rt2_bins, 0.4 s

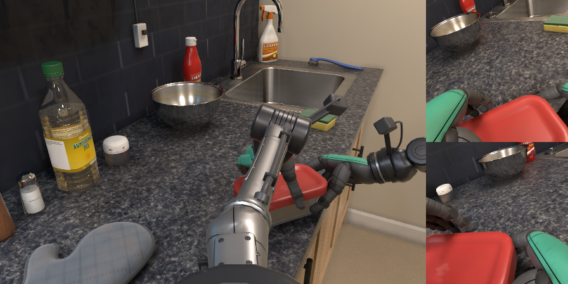R 403 -361 25, 52 59 -62, 75 -66 -1, 69, tips 15 7 124, 23 93 126, 6 89 125, -10 43 56, -22 42 51. L 439 -319 66, -19 -29 -94, -78 63 -3, 96, tips 15 16 121, 21 -109 122, 5 -110 124, -13 -110 119, -28 -107 100. Camera 278 208 429, 45 -77 -45, -87 -49 -3

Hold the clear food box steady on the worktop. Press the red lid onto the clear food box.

0 128 128 128 128 128 128 111 128 128 128 128 128 128 128 128 128 128 128 128 128 128 128 128 128 128 128 128 128 40 128 122 130 128 132 129 127 132 129 128 135 129 128 134 132
